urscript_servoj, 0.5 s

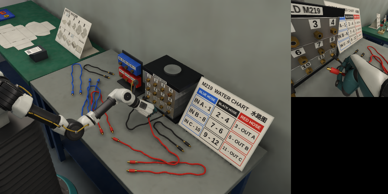R joints 31 28 75 -3 -69 81, 596 -518 929, 47 11 -88, 23 -97 0, 0, tips 16 36 106, 19 55 107, 6 45 62, -10 43 56, -22 42 51. Torso joints 363. Base. Camera -372 -1195 2010, 62 46 -64, 60 -80 1
servoj([0.5337, 0.4815, 1.3133, -0.0481, -1.2042, 1.4164])
rq_move(255)
set_thumb([0.016, 0.036, 0.106])
set_index([0.019, 0.055, 0.107])
set_middle([0.006, 0.045, 0.062])
set_ring([-0.010, 0.043, 0.056])
set_little([-0.022, 0.042, 0.051])
set_torso([0.363])
set_base([0.000, 0.000, 0.0000])

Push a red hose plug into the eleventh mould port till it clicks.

servoj([0.6642, 0.3356, 1.0355, -0.4001, -1.2219, 1.7952])
set_thumb([0.020, 0.054, 0.095])
set_index([0.023, 0.039, 0.096])
set_little([-0.021, 0.041, 0.052])
